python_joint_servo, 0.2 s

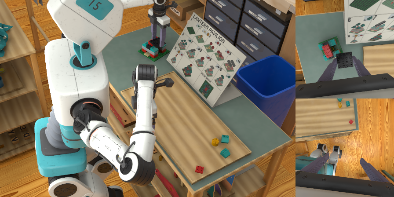R joints 133 68 -85 132 -45 110 -107, 240 -259 1063, 0 0 -100, 0 -100 0, 128. L joints 81 63 -70 77 84 -101 33, 501 456 888, 0 -1 -100, 33 -95 1, 63. Torso joints 285. Base. Camera -18 -1163 2146, 20 68 -70, 97 -25 3
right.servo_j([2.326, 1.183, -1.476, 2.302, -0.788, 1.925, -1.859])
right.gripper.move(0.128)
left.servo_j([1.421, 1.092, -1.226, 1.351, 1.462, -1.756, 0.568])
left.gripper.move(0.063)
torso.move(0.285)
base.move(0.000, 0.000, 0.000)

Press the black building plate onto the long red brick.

right.servo_j([2.325, 1.183, -1.477, 2.303, -0.789, 1.925, -1.859])
left.servo_j([1.422, 1.100, -1.210, 1.195, 1.429, -1.751, 0.498])
left.gripper.move(0.053)
